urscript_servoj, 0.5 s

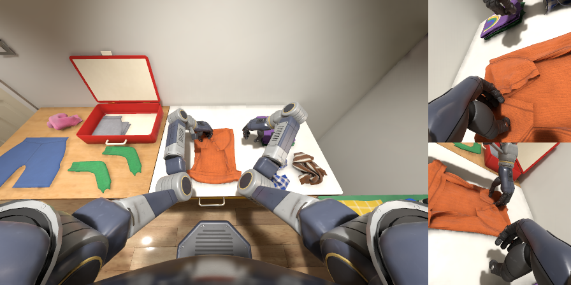R joints -19 42 49 78 7 -104 -82, 538 -186 859, 0 0 -100, 49 87 0, 30, tips 15 25 124, 21 69 125, 4 69 125, -13 70 122, -28 72 109. L joints -22 42 34 53 12 -75 -69, 598 52 778, 0 0 -100, -50 86 0, 29, tips 15 -25 124, 21 -69 125, 4 -69 125, -12 -70 121, -27 -72 109. Torso joints 579. Base. Head 0 54. Camera 107 0 1430, 58 0 -82, 0 -100 0
servoj([-0.3271, 0.7305, 0.8542, 1.3688, 0.1202, -1.8138, -1.4248]) # right
rq_move(176) # right
set_thumb([0.015, 0.025, 0.124]) # right
set_index([0.021, 0.069, 0.125]) # right
set_middle([0.004, 0.069, 0.125]) # right
set_ring([-0.013, 0.070, 0.122]) # right
set_little([-0.028, 0.072, 0.109]) # right
servoj([-0.3888, 0.7409, 0.5940, 0.9283, 0.2099, -1.3055, -1.2017]) # left
rq_move(177) # left
set_thumb([0.015, -0.025, 0.124]) # left
set_index([0.021, -0.069, 0.125]) # left
set_middle([0.004, -0.069, 0.125]) # left
set_ring([-0.012, -0.070, 0.121]) # left
set_little([-0.027, -0.072, 0.109]) # left
set_torso([0.579])
set_base([0.000, 0.000, 0.0000])
set_head([0.0010, 0.9500])

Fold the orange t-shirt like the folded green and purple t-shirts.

set_thumb([0.015, 0.024, 0.124]) # right
servoj([-0.3886, 0.7377, 0.5946, 0.9319, 0.2108, -1.3075, -1.2027]) # left
rq_move(215) # left
set_thumb([0.015, -0.031, 0.124]) # left
set_index([0.021, -0.060, 0.126]) # left
set_middle([0.004, -0.060, 0.125]) # left
set_ring([-0.012, -0.062, 0.121]) # left
set_little([-0.027, -0.063, 0.109]) # left
set_head([0.0029, 0.9497])
